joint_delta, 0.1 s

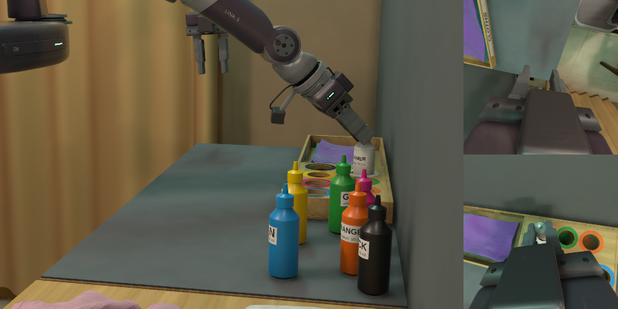R joints -20 79 13 31 -3 12 3, 735 55 112, 67 23 -71, 33 -94 0, 21. L joints 18 16 30 104 4 25 -111, 409 296 200, 8 0 -100, -100 -1 -8, 40. Torso joints 820. Base. Camera 724 -1203 337, -17 96 -21, 98 18 1

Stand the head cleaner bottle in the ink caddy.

R502508493497525508471521 L500501499499500501501500 B500500500
